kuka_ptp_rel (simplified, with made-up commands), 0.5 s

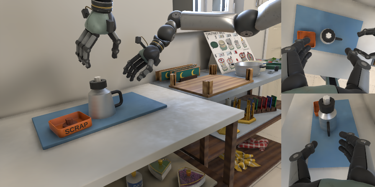R joints 67 17 -54 61 -71 6 126, 660 49 130, 5 76 -64, 100 -6 1, 59, tips 0 -39 145, 23 38 147, 0 38 147, -23 38 147. L joints 122 38 -117 104 -67 3 -112, 624 206 228, 38 -2 -92, 5 -100 4, 96, tips 0 58 145, 23 -55 146, 0 -56 147, -23 -56 146. Torso joints 673. Base. Camera 26 503 293, 76 -57 -29, -62 -78 -8

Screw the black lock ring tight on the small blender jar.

END
